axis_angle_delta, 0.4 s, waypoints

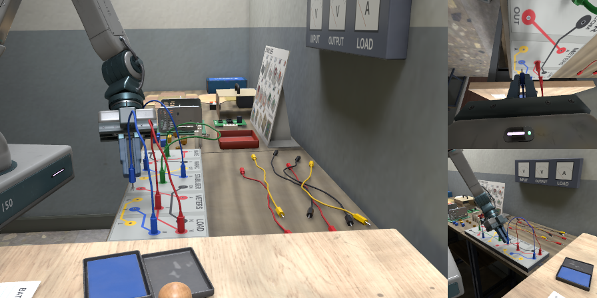R 407 -18 92, 23 -58 -78, 93 37 0, 10. Base. Camera 695 -800 354, -13 96 -26, 99 14 -1

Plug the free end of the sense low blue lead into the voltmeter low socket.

position: 0.8 -1.8 -2.6; rotation: -0.68 -0.50 0.53 1.9; gripper: 0.0
base: 0.0 0.0 0.0
